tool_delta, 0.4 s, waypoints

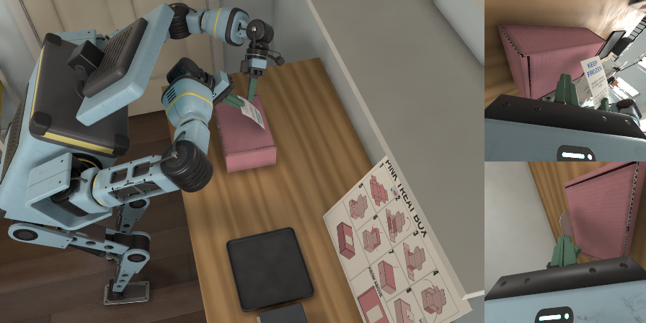R -40 1071 1006, 70 70 13, -69 71 -14, 0. L -7 1146 1100, -17 66 -73, 21 -70 -68, 0. Base. Camera 1271, -2 80 59, 100 3 0

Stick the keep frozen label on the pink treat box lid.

R503529509500500500501 L502505503 B500500500
